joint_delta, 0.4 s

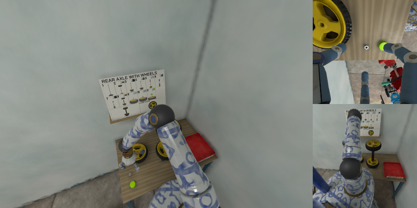R joints -24 53 30 108 -49 32 -84, 357 323 762, 1 0 -100, -99 16 -1, 85, tips 0 -51 147, 44 26 146, -44 25 147. Torso joints 537. Base. Camera 26 152 1572, 78 0 -63, 0 -100 0

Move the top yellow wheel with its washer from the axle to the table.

R586366537536648569598501t500500499i500500500m500500499 B500500500
